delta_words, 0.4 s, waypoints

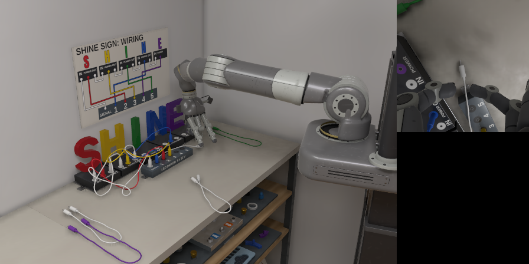R -16 742 1684, 12 99 -5, 42 -9 -90, 22, tips 0 -24 158, 30 123 159, 0 22 160, -30 125 157. Base. Camera 804, 0 40 92, 100 1 0

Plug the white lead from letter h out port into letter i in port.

R right 16 down 56 away 2 ccw 15 tipleft 1 open 1t500500500i500502498m500500500r500500500 B500500500
